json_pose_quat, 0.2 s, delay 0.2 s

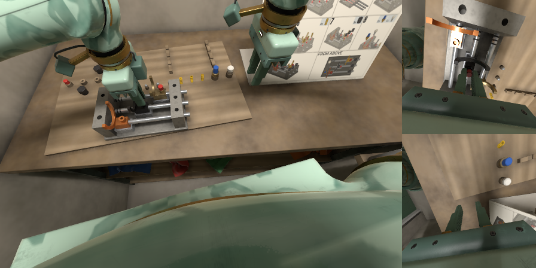R 415 -223 967, 0 1 -100, 99 -11 0, 30. L 444 80 932, 0 0 -100, 99 -11 0, 13. Base. Camera 165 -15 1252, 39 -10 -91, -25 -97 0
{"right": {"position": [0.415, -0.223, 0.967], "rotation": [0.002, -0.745, -0.667, -0.003], "gripper": 0.030}, "left": {"position": [0.444, 0.080, 0.932], "rotation": [0.003, 0.743, 0.669, 0.000], "gripper": 0.013}, "base": [0.000, 0.000, 0.000]}

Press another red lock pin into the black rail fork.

{"right": {"rotation": [0.001, -0.745, -0.667, -0.004]}, "left": {"position": [0.444, 0.080, 0.927], "rotation": [0.002, 0.744, 0.669, -0.001], "gripper": 0.000}}
